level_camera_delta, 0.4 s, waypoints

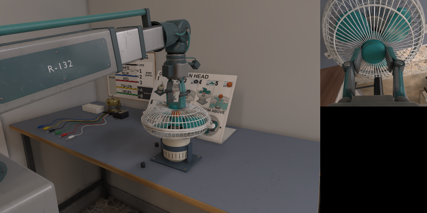R 48 197 747, -1 100 0, 65 0 -76, 46. Base. Camera 412, -1 27 96, 100 2 0

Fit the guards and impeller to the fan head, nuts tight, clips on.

R500503500500500500511
